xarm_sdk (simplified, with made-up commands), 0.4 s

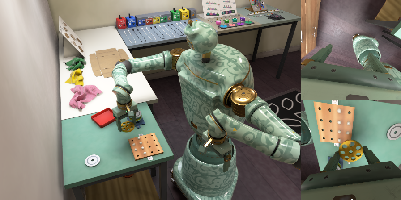R 525 -70 120, 1 0 -100, 99 13 1, 71. L 313 320 136, -9 0 -100, 0 -100 0, 110. Base. Camera 843 780 924, -38 -71 -59, -87 50 -4
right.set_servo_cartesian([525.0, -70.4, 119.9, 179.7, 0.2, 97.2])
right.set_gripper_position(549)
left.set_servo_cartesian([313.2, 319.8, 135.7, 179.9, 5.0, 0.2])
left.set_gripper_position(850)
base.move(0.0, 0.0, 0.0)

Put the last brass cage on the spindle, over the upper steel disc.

right.set_servo_cartesian([484.8, -118.9, 121.1, 179.8, 0.5, 79.4])
right.set_gripper_position(473)
left.set_servo_cartesian([313.1, 319.6, 135.8, 179.9, 5.0, 0.2])
